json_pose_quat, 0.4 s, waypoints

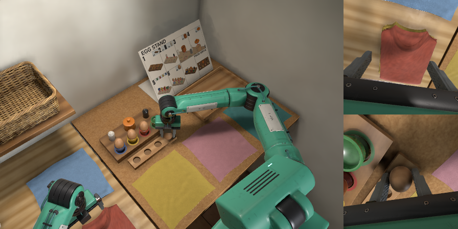R 598 -209 37, 1 0 -100, -71 -71 -1, 44. L 477 280 169, -1 0 -100, 0 -100 0, 110. Base. Camera 90 266 1070, 44 -43 -79, -69 -72 1
{"right": {"position": [0.598, -0.209, 0.037], "rotation": [0.002, -0.924, 0.382, -0.003], "gripper": 0.044}, "left": {"position": [0.477, 0.280, 0.169], "rotation": [0.002, -1.000, 0.000, 0.004], "gripper": 0.110}, "base": [0.000, 0.000, 0.000]}

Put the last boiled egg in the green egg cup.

{"right": {"position": [0.598, -0.209, 0.041], "rotation": [-0.001, -0.924, 0.382, -0.003], "gripper": 0.038}, "left": {"rotation": [0.000, -1.000, 0.000, 0.001]}}
